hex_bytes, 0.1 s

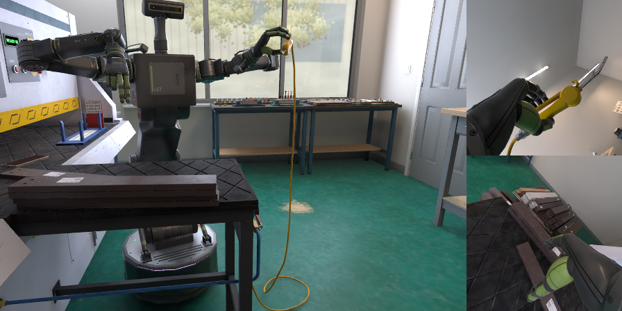R -379 78 1084, -1 100 1, 36 1 -93, 96, tips 15 -11 123, 24 102 125, 6 106 125, -10 40 66, -21 39 60. L 200 -112 1220, 93 9 -35, 6 91 41, 32, tips 15 -22 124, 21 -68 126, 4 -69 124, -13 -68 122, -27 -67 109. Base. Camera 359, 0 26 97, 100 0 0

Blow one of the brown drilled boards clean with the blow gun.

75D81A8B080780188510880184E8118007C780A8007E98007F38007F1800800800800800800800800800D26800800800800800800800800800800800800800800800800800800
